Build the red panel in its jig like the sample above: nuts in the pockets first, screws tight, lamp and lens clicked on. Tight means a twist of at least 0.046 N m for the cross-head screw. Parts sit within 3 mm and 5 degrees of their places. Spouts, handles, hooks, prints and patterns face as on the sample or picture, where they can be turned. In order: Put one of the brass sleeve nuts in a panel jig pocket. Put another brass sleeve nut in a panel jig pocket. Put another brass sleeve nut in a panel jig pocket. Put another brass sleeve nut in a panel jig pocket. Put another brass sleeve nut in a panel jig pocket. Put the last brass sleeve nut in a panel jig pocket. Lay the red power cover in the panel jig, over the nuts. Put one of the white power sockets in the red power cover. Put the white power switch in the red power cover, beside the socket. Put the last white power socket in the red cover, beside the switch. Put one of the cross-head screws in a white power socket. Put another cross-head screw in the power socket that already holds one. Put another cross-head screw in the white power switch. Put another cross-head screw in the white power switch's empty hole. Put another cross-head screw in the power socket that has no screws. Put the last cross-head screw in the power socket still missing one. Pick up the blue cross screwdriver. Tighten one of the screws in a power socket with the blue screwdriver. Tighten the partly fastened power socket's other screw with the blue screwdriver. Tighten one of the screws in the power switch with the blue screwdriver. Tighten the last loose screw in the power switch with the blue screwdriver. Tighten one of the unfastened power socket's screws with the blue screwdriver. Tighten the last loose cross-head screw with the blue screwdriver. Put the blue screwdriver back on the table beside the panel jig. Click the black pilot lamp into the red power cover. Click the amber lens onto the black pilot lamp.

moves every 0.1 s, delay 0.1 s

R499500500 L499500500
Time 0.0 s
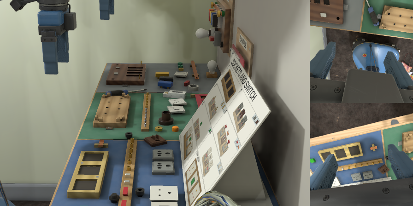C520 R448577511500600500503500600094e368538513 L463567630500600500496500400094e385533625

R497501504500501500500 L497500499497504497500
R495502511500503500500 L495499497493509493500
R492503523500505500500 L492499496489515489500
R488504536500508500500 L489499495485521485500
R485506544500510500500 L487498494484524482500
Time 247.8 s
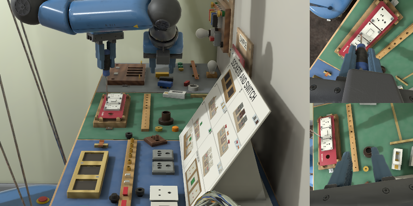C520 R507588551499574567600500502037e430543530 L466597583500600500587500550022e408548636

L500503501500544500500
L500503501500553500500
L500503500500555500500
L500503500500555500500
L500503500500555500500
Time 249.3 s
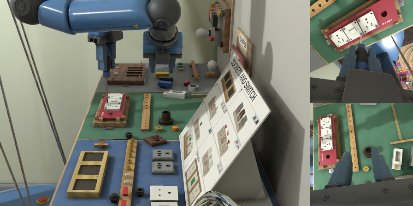C520 R507588551499574567600500502037e430543530 L467597582500600500430500428022e408548635

L499503500500556499500
L499503500500556499500
L500503500500556500500
L500503500500556500500
L499503500500555500500
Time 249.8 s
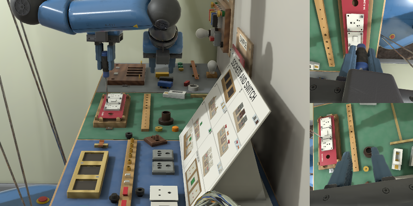C520 R507588551499574567600500502037e430543530 L466597582500600500403500525022e408548635

L499503501500551500500
L500502501499532500500
L500500501499507500500
L500497500500478500500
L500494499500455500500
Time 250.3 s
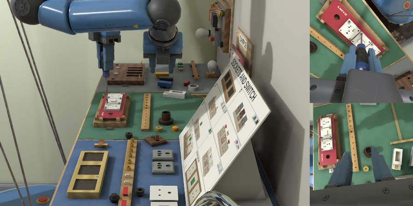C520 R507588551499574567600500502037e430543530 L466597582500600500439500579022e407548636

L500495499500445500500
L500498500500442500500
L501500500500442500500
L501501500500442500500
L501501500500442500500
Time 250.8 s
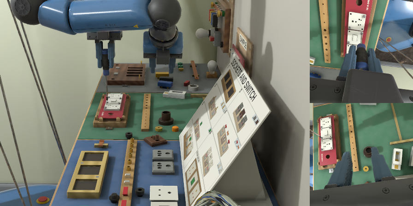C520 R507588551499574567600500502037e430543530 L466596582500600500400500491022e408548635

L500500501500445500500
L500500501500466500500
L500500500
hold
L500499500500500500500
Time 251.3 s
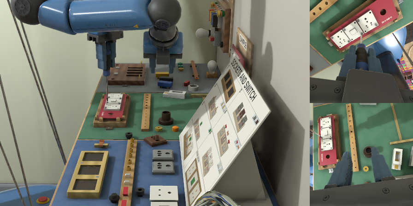C520 R507588551499574567600500502037e430543530 L467596582500600500433500426022e408548635

L500500500
L500503500500501500500
L499506500500504500500
L499504500500514500500
L500503500500524500500
L500503500500529500500
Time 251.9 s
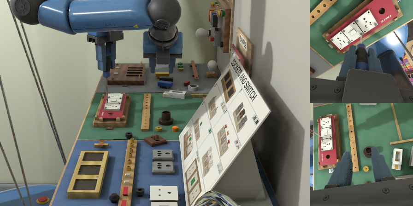C520 R507588551499574567600500502037e430543530 L467597582500600500426500433022e408548635

L500503500500531500500
L499503500500529500500
L499503500500525500500
L499503500499518500500
L500503501499512500500
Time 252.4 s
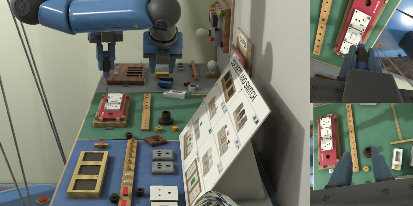C520 R507588551499574567600500502037e430543530 L467597582500600501402500478022e408548635

L500503500500509500500
L500503500500508500500
L500503500500509500500
L499503500500510500500
L499503500500515500500
